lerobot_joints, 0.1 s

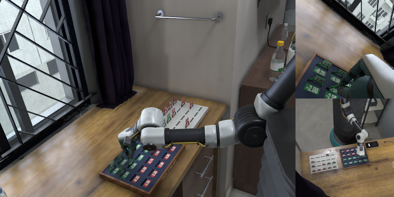R joints 21 -1 65 -24 -52 38, 572 -278 830, 6 -3 -100, 87 -49 7, 0, tips 15 38 125, 17 52 126, 6 44 67, -10 42 59, -22 40 54. Torso joints 447. Base. Camera 315 503 1531, 18 -85 -50, -98 -15 -9
{"j1.pos": 21.4, "j2.pos": -0.6, "j3.pos": 65.1, "j4.pos": -24.5, "j5.pos": -52.0, "j6.pos": 38.5, "grip.pos": 0, "thumb_x.pos": 15.2, "thumb_y.pos": 38.3, "thumb_z.pos": 124.6, "index_x.pos": 16.9, "index_y.pos": 52.0, "index_z.pos": 125.8, "middle_x.pos": 6.4, "middle_y.pos": 43.6, "middle_z.pos": 66.7, "ring_x.pos": -9.8, "ring_y.pos": 41.6, "ring_z.pos": 59.3, "little_x.pos": -21.6, "little_y.pos": 40.2, "little_z.pos": 53.6, "t1.pos": 447.3, "forward.pos": 0.0, "left.pos": 0.0, "turn_left.pos": 0.0}

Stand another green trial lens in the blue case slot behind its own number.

{"j1.pos": 21.4, "j2.pos": -0.4, "j3.pos": 65.0, "j4.pos": -24.3, "j5.pos": -51.9, "j6.pos": 38.5, "grip.pos": 0, "thumb_x.pos": 16.0, "thumb_y.pos": 45.5, "thumb_z.pos": 122.6, "index_x.pos": 17.5, "index_y.pos": 45.1, "index_z.pos": 123.1, "middle_x.pos": 6.4, "middle_y.pos": 43.6, "middle_z.pos": 66.6, "ring_x.pos": -9.9, "ring_y.pos": 41.1, "ring_z.pos": 59.9, "little_x.pos": -21.0, "little_y.pos": 40.4, "little_z.pos": 54.1, "t1.pos": 447.3, "forward.pos": 0.0, "left.pos": 0.0, "turn_left.pos": 0.0}
